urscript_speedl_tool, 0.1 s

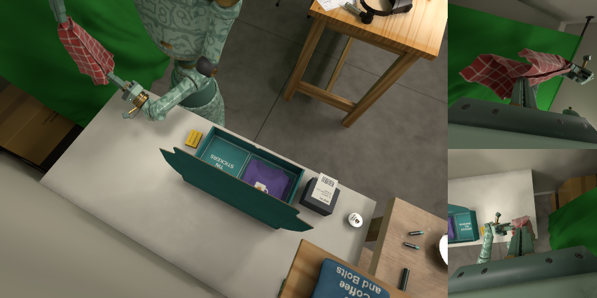R -464 542 645, -17 94 -29, -93 -5 38, 2. L -413 792 635, -74 -51 43, 48 -86 -19, 2. Base. Camera 1864, 2 92 39, 100 -2 0

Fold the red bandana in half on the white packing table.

speedl(in_tool([0.011, 0.012, 0.013, 0.10, -0.10, 0.28]), a=5) # right
rq_move(251) # right
speedl(in_tool([0.011, 0.028, -0.027, 0.30, -0.25, 0.46]), a=5) # left
rq_move(255) # left
set_base([0.000, 0.000, 0.00])
